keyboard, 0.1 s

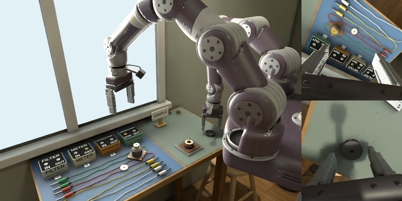R 287 636 1005, 0 100 0, -97 0 24, 67. L -120 376 773, 1 100 0, -56 0 -83, 94. Camera 675, -1 42 91, 100 3 0

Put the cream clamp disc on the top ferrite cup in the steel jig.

R> f8
